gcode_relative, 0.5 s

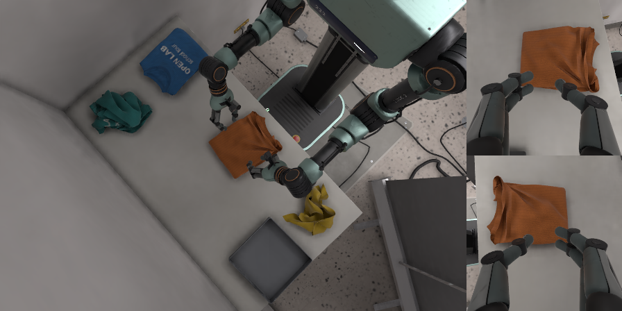R 455 -118 131, 23 53 -82, 97 -12 19, 34, tips 0 -26 146, 12 25 147, -12 25 146. L 477 64 133, 9 -55 -83, -97 15 -20, 34, tips 0 26 146, 12 -25 147, -12 -25 147. Base. Camera 615 73 1322, -7 -7 -99, -73 68 0

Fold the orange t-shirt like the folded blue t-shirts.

T1 G91 G1 X63.2 Y1.3 Z-50.9 A-7.2 B6.1 C4.0 S33.7
T2 G91 G1 X63.8 Y-18.5 Z-51.3 A7.2 B4.1 C-4.3 S34.0
